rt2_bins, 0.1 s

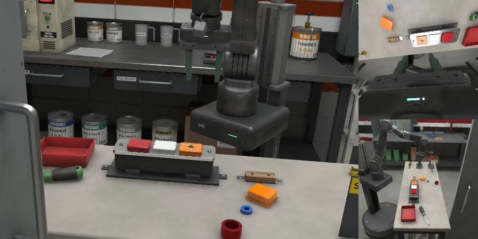R 516 154 292, -16 -10 -98, 52 -85 0, 56. Base. Camera 1318 695 546, -75 -56 -36, -62 79 5

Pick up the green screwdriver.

0 137 115 118 122 136 154 126 128 128 128
